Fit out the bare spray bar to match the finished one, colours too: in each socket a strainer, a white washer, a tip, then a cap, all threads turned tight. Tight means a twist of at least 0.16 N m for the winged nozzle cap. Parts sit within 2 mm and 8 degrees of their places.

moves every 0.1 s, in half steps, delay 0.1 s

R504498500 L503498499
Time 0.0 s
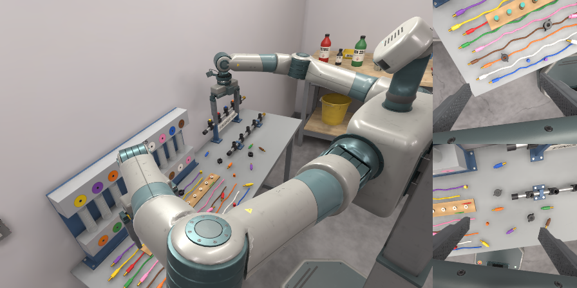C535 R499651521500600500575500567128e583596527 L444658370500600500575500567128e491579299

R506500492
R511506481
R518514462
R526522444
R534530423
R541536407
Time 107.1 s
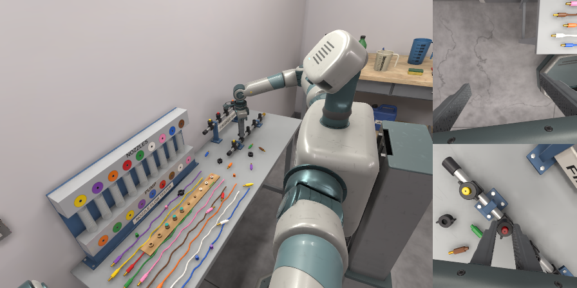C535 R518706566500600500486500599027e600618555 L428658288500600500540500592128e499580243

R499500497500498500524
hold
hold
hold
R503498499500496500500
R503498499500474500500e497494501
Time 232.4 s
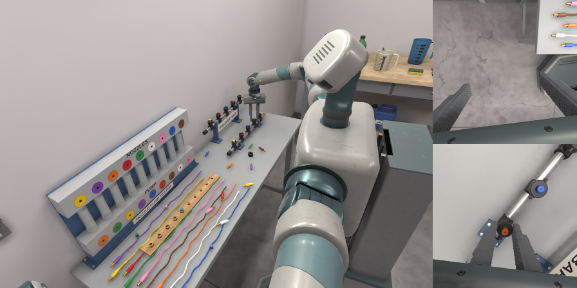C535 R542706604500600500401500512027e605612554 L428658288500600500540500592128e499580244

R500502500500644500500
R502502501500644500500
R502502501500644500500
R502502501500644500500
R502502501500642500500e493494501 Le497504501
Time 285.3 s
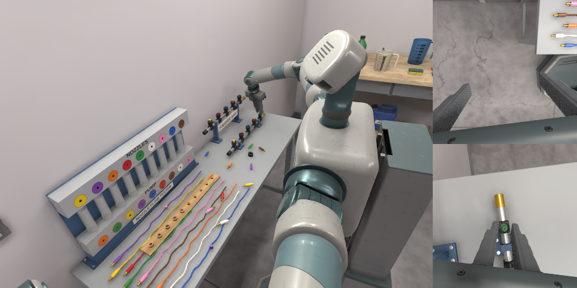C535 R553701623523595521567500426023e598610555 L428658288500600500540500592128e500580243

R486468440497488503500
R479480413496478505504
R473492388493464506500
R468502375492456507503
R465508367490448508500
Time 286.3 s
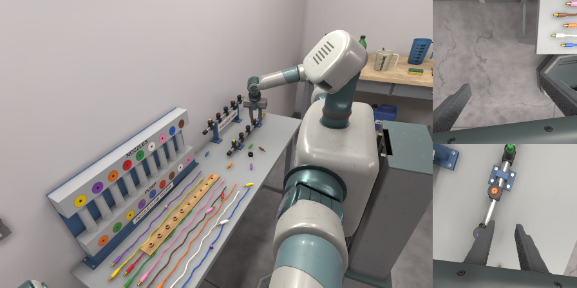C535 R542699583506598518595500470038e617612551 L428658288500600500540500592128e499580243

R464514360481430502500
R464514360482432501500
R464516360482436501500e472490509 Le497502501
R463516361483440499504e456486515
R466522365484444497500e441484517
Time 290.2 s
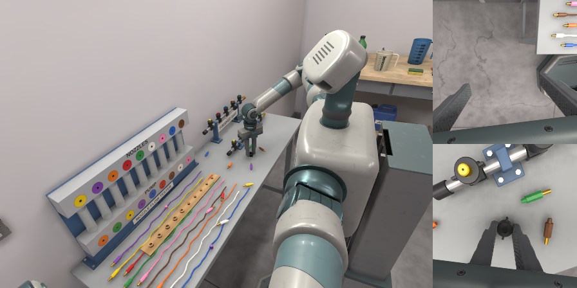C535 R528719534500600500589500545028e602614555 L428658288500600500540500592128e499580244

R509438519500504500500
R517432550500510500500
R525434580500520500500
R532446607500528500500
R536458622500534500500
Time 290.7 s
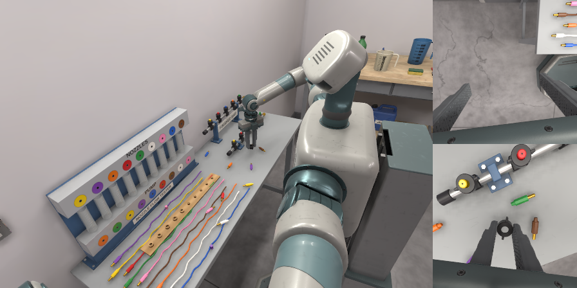C535 R531707542500600500592500539028e612612553 L428658288500600500540500592128e500580244

R539470630501538498500
R540474633501542498500
R539476635503546499500
R540476633502548501500
R540478633502550501500
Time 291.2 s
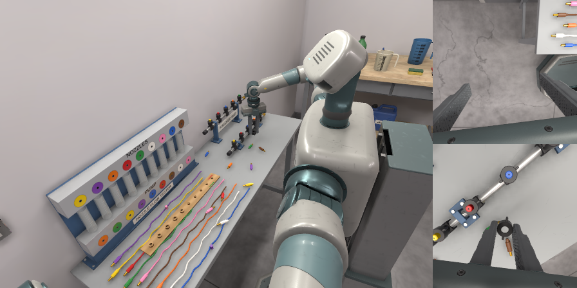C535 R537701565501600499599500516028e618612551 L428658288500600500540500592128e499580244

R541478634502550501500
R539478635503550499500
R539476635503550499500
R537476634503548499500e462486511 Le497500501
R540476633503544499500
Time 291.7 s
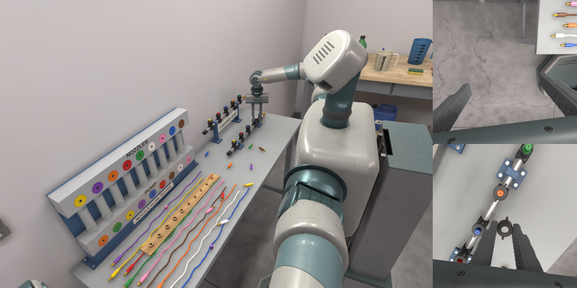C535 R545697594500600499598500479028e616612552 L428658288500600500540500592128e499580244

R538480632503540499500
R537484625503534499500
R532496607502526501500
R525508584503520499500
R515518553
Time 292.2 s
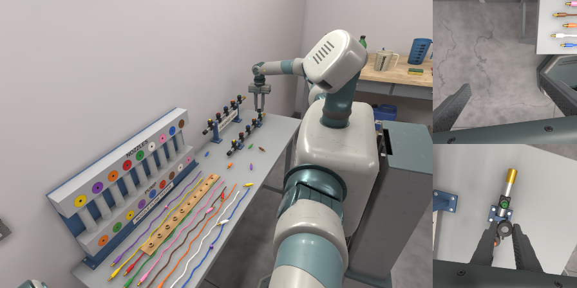C535 R551694616500600499590499457028e606610554 L428658288500600500540500592128e499579244

R509522528503506499500
R504516511
hold
hold
hold
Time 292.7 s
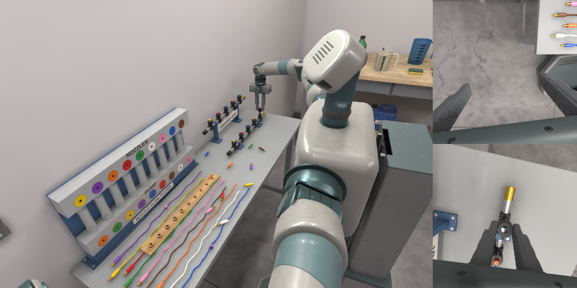C535 R553698623500600500588500453028e600611555 L428658288500600500540500592128e500579244

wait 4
R502496496
hold
hold
R501498498
hold
hold
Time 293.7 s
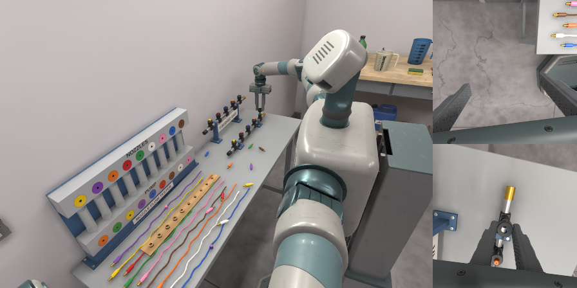C535 R553698623500600500588499453028e600611555 L428658288500600500540500592128e500579244

R501506498
R501514498
R501522498
R501524498
R501526498
R503526499
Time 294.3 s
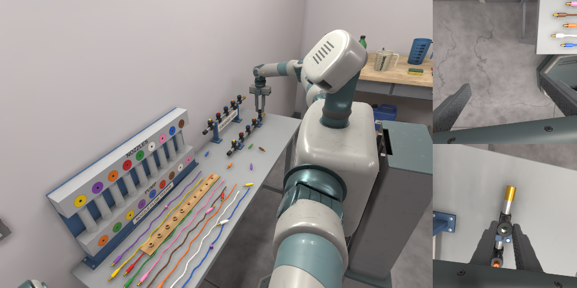C535 R553701623500600500588499453028e599612555 L428658288500600500540500592128e500579244

R503522499
R503518499
hold
hold
hold
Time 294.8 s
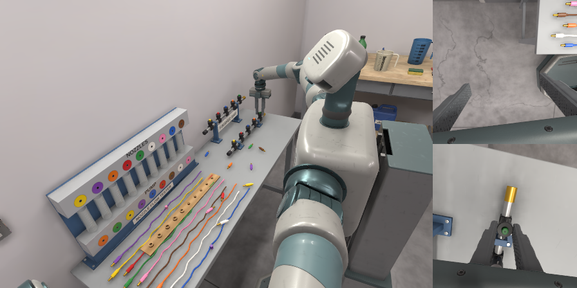C535 R553705623500600500588500453028e598613555 L428658288500600500540500592128e500579244

hold
R501502498500528500500
R501502498500558500500
R501502498500594500500
R501502498500620500500e496494500
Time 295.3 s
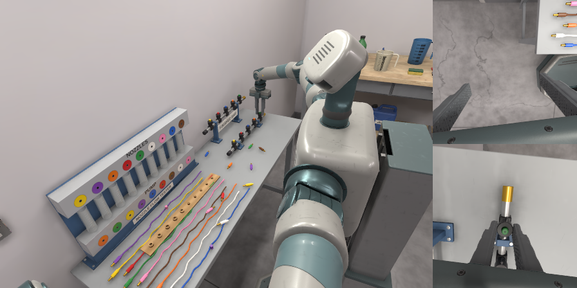C535 R553705623500600500579500438028e598614555 L428658288500600500540500592128e499579244

R501502498500638500500
R501502498500646500500
R501502498500650500500
R501502498500650500500
R502502496500652500500
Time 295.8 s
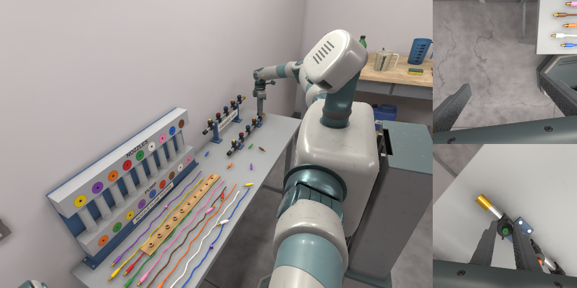C535 R553706623500600500489500401028e597613555 L428658288500600500540500592128e499579244

R502502496500652500500e497492503
R502502496500652500500
R502502496500652500500
R502502496500652500500
R502502496500650500500
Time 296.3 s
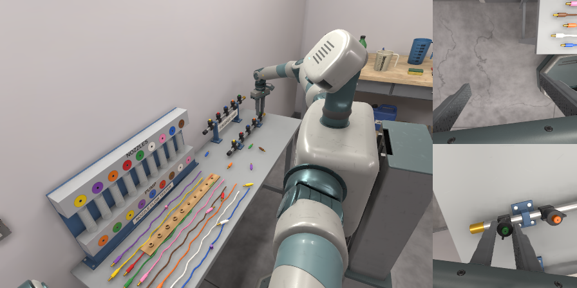C535 R553706623499600500410500457028e598612555 L428658288500600500540500592128e499579244

R502502496500650500500
R502502496498650499500
R500502496498652499500
R500502496498652499500
R500502496500652500500
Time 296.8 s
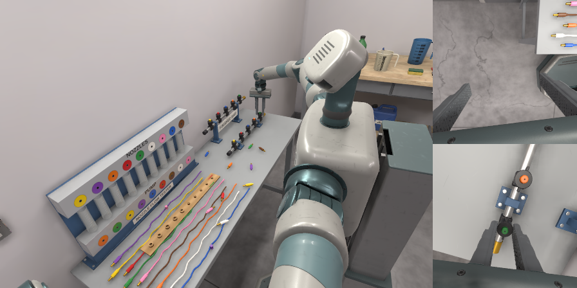C535 R553706623500600501416500554028e598612555 L428658288500600500540500592128e499579244

R500502496500652500500
R500502496497652501500
R500502496497652501500
R499502497497650501500
R499502497497648501500
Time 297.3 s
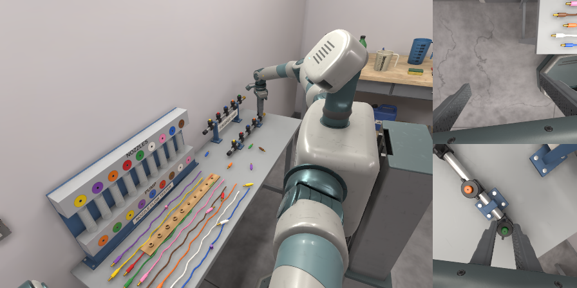C535 R553706623500600501501499600028e598612555 L428658288500600500540500592128e499579244

R499502497499634502500
R499502497499612502500
R499502497499576502500
hold
hold
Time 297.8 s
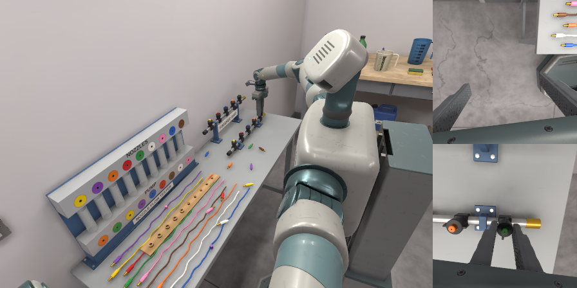C535 R553706623501600501564499577028e597612555 L428658288500600500540500592128e499579244

hold
hold
hold
R499502497499500502523
hold
hold
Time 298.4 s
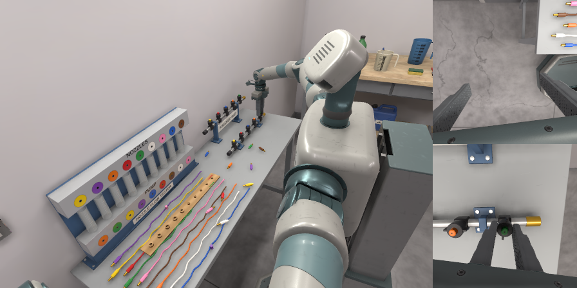C535 R553706623500600501566499575048e597612555 L428658288500600500540500592128e499579244

hold
R503496499500496500500
R503496499500474500500
R501496498500444500500
R501498498500408500500
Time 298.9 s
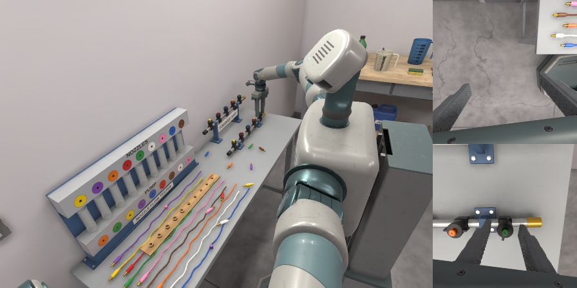C535 R553706623500600500563500577051e597612555 L428658288500600500540500592128e500579244

R501498498500380500500
R503498499500364500500
R503498499500356500500
R503498499500352500500
R503498499500350500500
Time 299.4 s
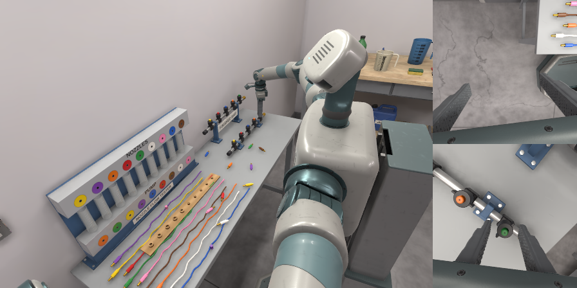C535 R553706623500600500483500599051e598613555 L428658288500600500540500592128e499579244

R501498498502350501500
R501498498502350501500e502500501
R502498496502350501500
R503496499500350500500
R501496498500350500500
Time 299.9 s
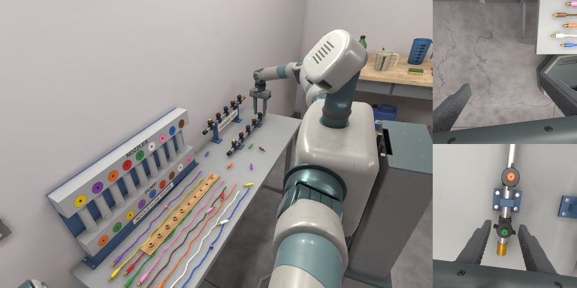C535 R553706623500600500412500547051e598614555 L428658288500600500540500592128e500579244

R501498498500350500500
R501498498500350500500
R503498499500350500500e496498500
R503498499500350500500
R501498498500350500500
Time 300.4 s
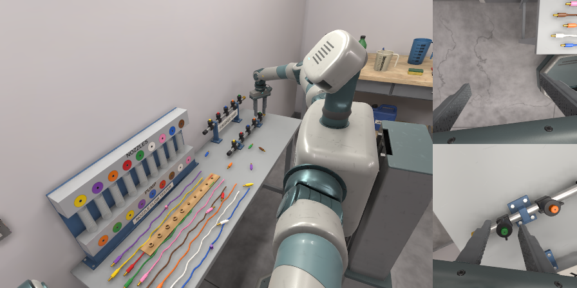C535 R553706623500600500419500442051e598614555 L428658288500600500540500592128e500579244

R501498498500350500500
R501498498500350500500
R501498498500350500500
R501498498499350502500
R503496499499350502500
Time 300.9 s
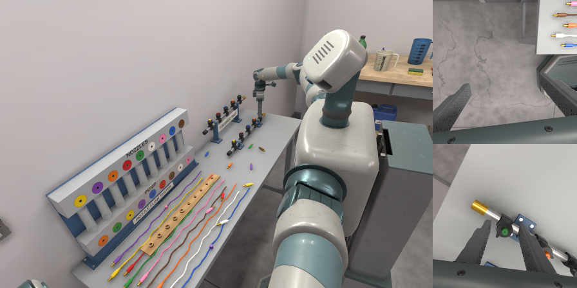C535 R553706623500600500497500400051e598615555 L428658288500600500540500592128e500579244

R503496499500350500500e495498502
R503498499500350500500
R501498498500350500500
R501498498500350500500
R501498498500352500500
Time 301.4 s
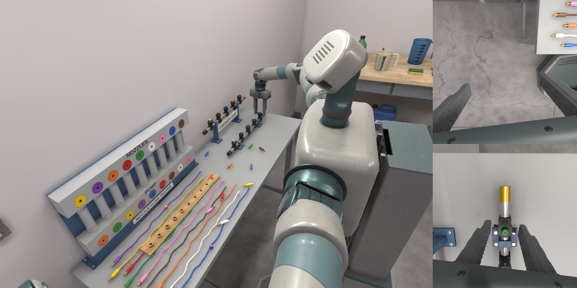C535 R553706623500600500588500453051e598615555 L428658288500600500540500592128e500579244

R501498498500362500500
R503498499500378500500
R501498498500404500500
R503498497500430500500
R502498496500458500500
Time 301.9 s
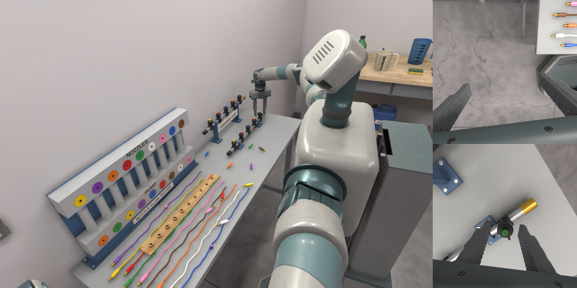C535 R553706623500600500594500534051e598616555 L428658288500600500540500592128e500579244

hold
hold
R501498498500498500467
hold
hold
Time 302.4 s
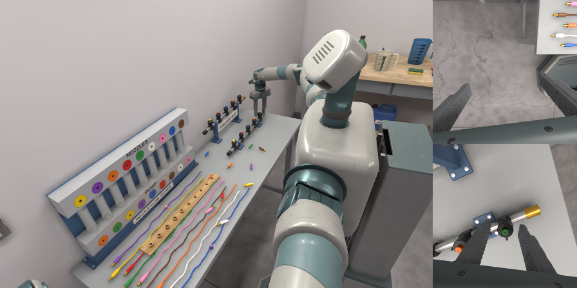C535 R553706623500600500589500546040e599616555 L428658288500600500540500592128e500579244

hold
R501498498500504500500
R501498498500526500500
R501498498500556500500e496492498
R501498498500592500500
R501498498500620500500
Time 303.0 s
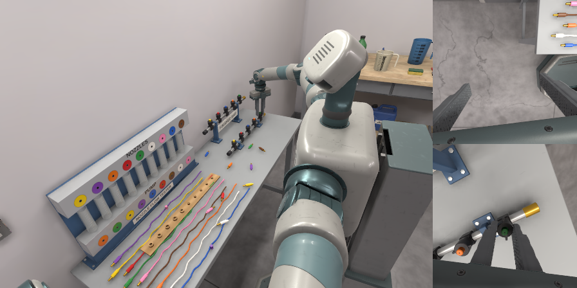C535 R553706623501600500595500531027e598615555 L428658288500600500540500592128e499579244

R501498498500638500500
R501498498500648500500
R501498498500650500500
R501498498500652500500
R501498498500652500500
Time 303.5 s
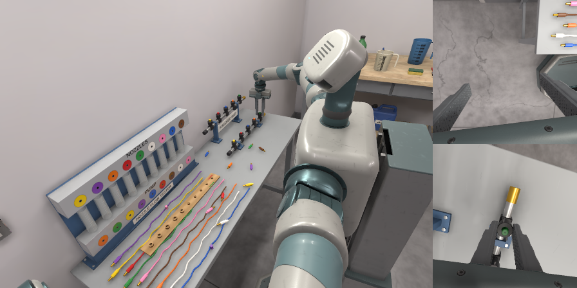C535 R553706623500600500581500442027e598615555 L428658288500600500540500592128e499579244

R501498498500652500500e495494502
R501498498500652500500
R501498498500652500500
R501498498500652500500
R502498496500652500500
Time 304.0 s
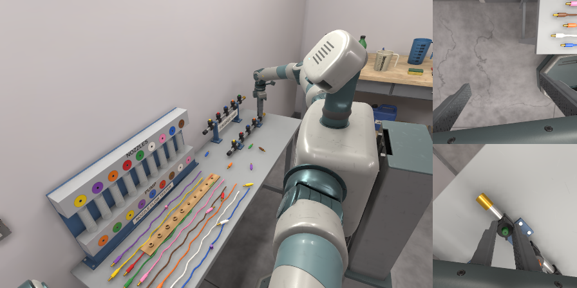C535 R553707623500600500493500400027e598615555 L428658288500600500540500592128e500580244

R502498496500652500500
R502498496500652500500
R502498496500652500500e495492502
R502498496500652500500
R502498496498652499500
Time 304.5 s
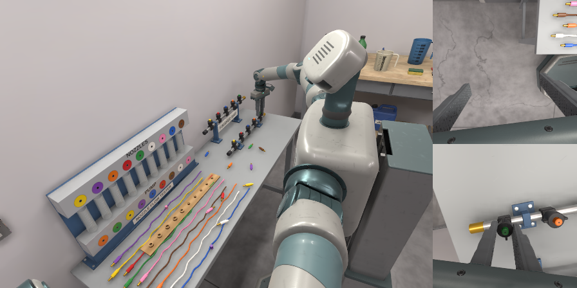C535 R553707623500600500416500446027e599614555 L428658289500600500540500592128e500579244

R502498496498652499500
R500498496500652500500
R500498496500648500500
R500498496500638500500
R500498496499622502500
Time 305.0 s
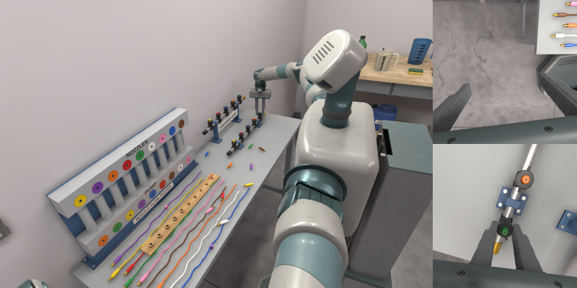C535 R553707623500600501414500551027e598614555 L428658289500600500540500592128e500579244

R500498496499598502500
R500498496499572502500
R501498498500546500500
hold
hold
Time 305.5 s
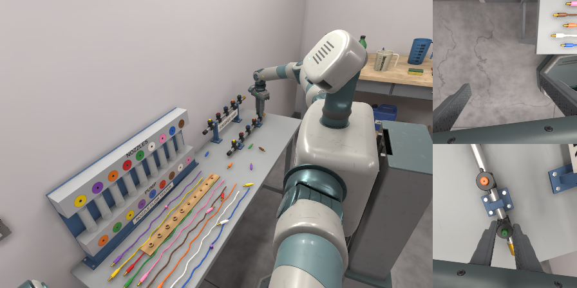C535 R553707623500600500453500588028e598614555 L428658288500600500540500592128e500579244

hold
hold
hold
R503498499500502500510
R503498499500502500509
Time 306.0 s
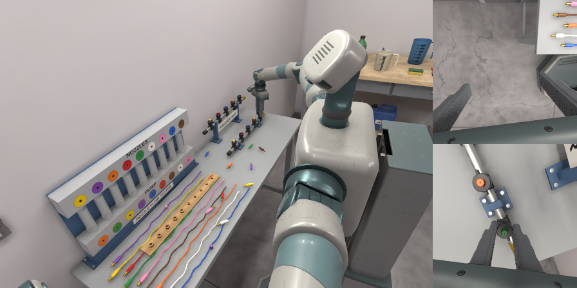C535 R553707623500600500456500590028e598614555 L428658288500600500540500592128e500579244

hold
hold
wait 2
R501484498
R501468498
R503452499
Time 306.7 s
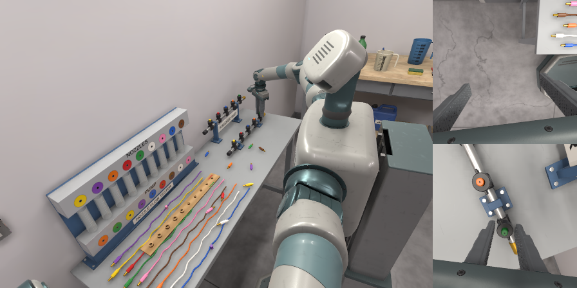C535 R553706623500600500456500590037e598613555 L428658289500600500540500592128e500579244

R503440495500500500507
R504426482
R508414464500500500514
R515408439
R519408416500500500515
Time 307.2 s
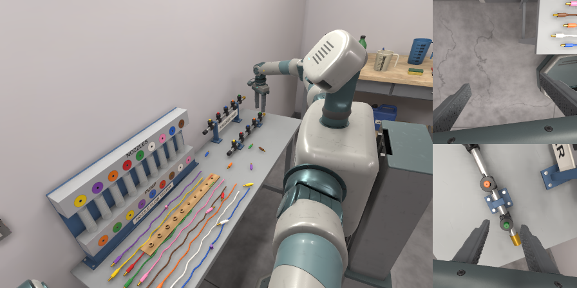C535 R554693620500600500456500590058e608610554 L428658289500600500540500592128e500579244

R523416398
R524424387500500500507
R525436390
R523444398
R518456418e549520479
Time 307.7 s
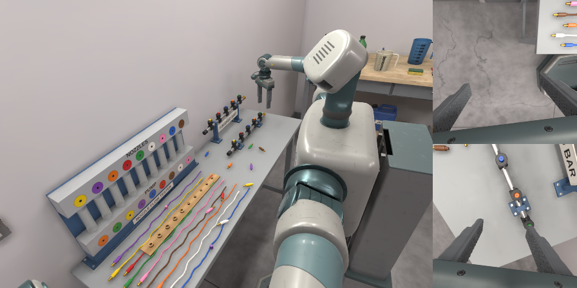C535 R557679603500600501457499590080e624611549 L428658288500600500540500592128e499579244

R513468438e531516486
R507480461e516512490
R505490480
hold
hold
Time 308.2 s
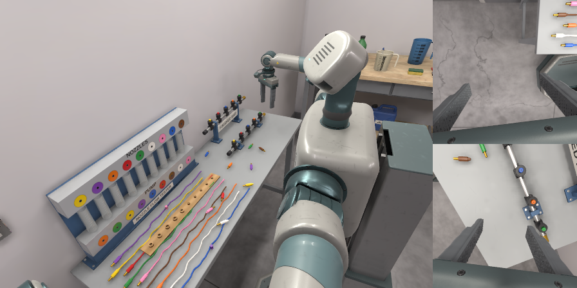C535 R559673591500600501457499590080e631614546 L428658288500600500540500592128e499580244

hold
hold
hold
hold
R501498498
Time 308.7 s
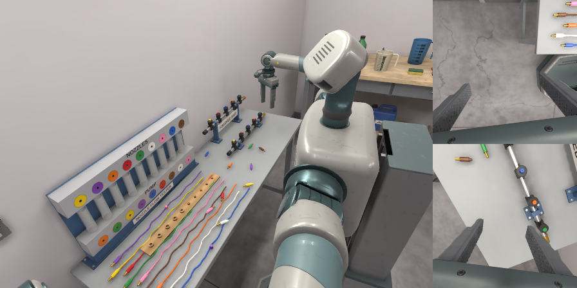C535 R559673591500600500456500590080e631614546 L428658288500600500540500592128e499580244

hold
hold
hold
hold
hold
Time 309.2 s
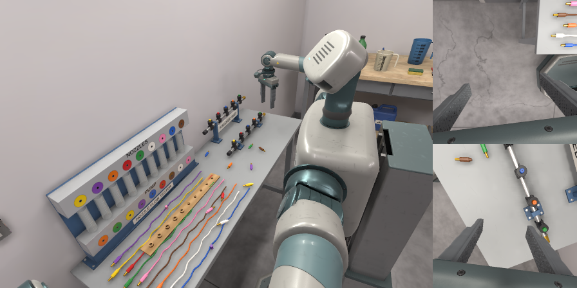C535 R559673591500600500456500590080e631614546 L428658288500600500540500592128e499580244

done
